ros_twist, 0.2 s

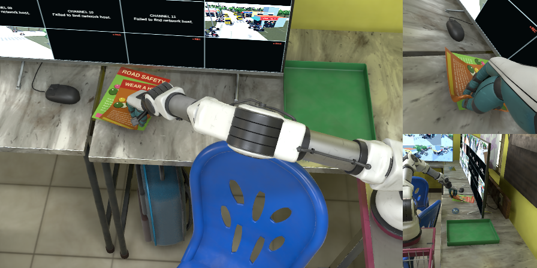R 978 -397 42, 1 -1 -100, 62 -78 1, 4, tips 16 39 125, 22 58 126, 4 56 125, -9 33 67. Camera 727 697 1490, 4 -59 -81, -100 -6 0

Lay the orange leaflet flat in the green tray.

twist: {linear: {x: 0.001, y: 0.000, z: 0.186}, angular: {x: 0.00, y: 0.00, z: 0.00}}
gripper: {position: 0.000}
thumb: {thumb_x: 0.000, thumb_y: 0.000, thumb_z: 0.000}
index: {index_x: 0.000, index_y: 0.000, index_z: 0.000}
middle: {middle_x: 0.000, middle_y: 0.000, middle_z: 0.000}
ring: {ring_x: 0.000, ring_y: 0.000, ring_z: 0.000}
